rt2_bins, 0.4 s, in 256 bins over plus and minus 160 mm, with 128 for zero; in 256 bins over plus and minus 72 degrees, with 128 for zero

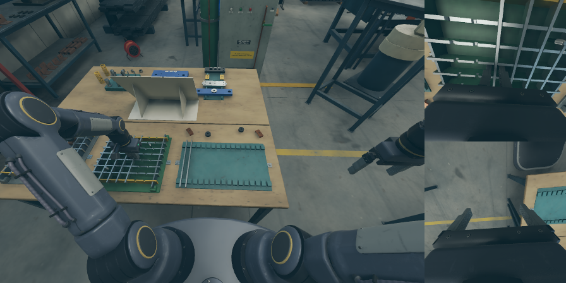R 294 -488 259, 0 0 -100, 0 100 0, 110. L 450 388 42, 0 0 -100, 0 100 0, 17. Base. Camera 46 2 723, 60 2 -80, 3 -100 0

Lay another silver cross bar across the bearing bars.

0 128 128 128 128 128 128 0 127 119 152 128 128 128 216 128 128 128
